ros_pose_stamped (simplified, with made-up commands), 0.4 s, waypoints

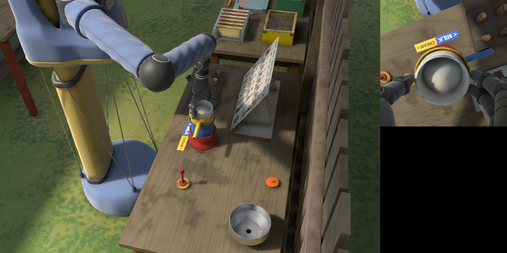R 576 -260 212, 0 0 -100, 54 84 0, 104, tips 0 -67 176, 15 60 178, -15 59 178. Base. Camera 698 -1681 1507, -9 70 -71, 100 9 -4
pose: {position: {x: 0.5762, y: -0.2600, z: 0.2124}, orientation: {x: -0.283, y: -0.959, z: 0.002, w: 0.000}}
gripper: {position: 0.1044}
thumb: {thumb_x: 0.0000, thumb_y: -0.0674, thumb_z: 0.1764}
index: {index_x: 0.0152, index_y: 0.0600, index_z: 0.1783}
middle: {middle_x: -0.0152, middle_y: 0.0589, middle_z: 0.1782}
base: {forward: 0.0000, left: 0.0000, turn_left: 0.000}

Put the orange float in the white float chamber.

pose: {position: {x: 0.5759, y: -0.2606, z: 0.2160}, orientation: {x: -0.283, y: -0.959, z: 0.002, w: 0.000}}
gripper: {position: 0.1076}
thumb: {thumb_x: 0.0000, thumb_y: -0.0664, thumb_z: 0.1764}
index: {index_x: 0.0152, index_y: 0.0640, index_z: 0.1782}
middle: {middle_x: -0.0152, middle_y: 0.0646, middle_z: 0.1781}
